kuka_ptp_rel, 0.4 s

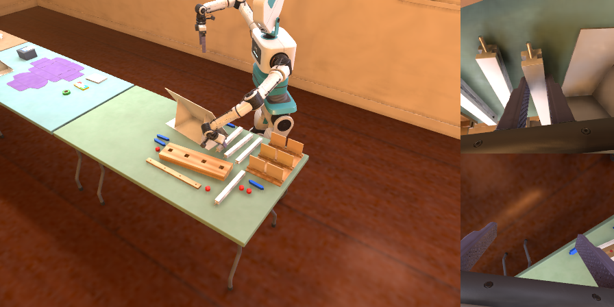R joints -27 123 31 97 -62 87 -158, 429 -401 364, 0 0 -100, 0 100 0, 128. L joints 76 45 -114 55 130 -80 -137, 421 324 40, -40 -40 -82, 70 -71 0, 25. Torso joints 398. Base. Camera 694 1839 1334, -15 -73 -66, -98 20 1

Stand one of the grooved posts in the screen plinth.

R: PTP_REL {A1 -0.11, A2 0.04, A3 0.00, A4 -0.03, A5 0.00, A6 -0.08, A7 -0.01}
L: PTP_REL {A1 16.29, A2 8.66, A3 -4.57, A4 20.01, A5 -6.12, A6 0.98, A7 14.05}
L: GRIP(0.5)
